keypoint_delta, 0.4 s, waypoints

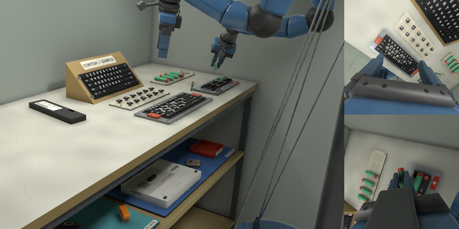R 215 360 1767, -19 82 54, 97 22 1, 17. L -17 238 1341, -9 99 8, -7 -9 99, 94. Base. Camera 443, 2 32 95, 100 -7 0

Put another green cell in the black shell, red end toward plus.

R528506478536503510521503491 L500500500 B500500500
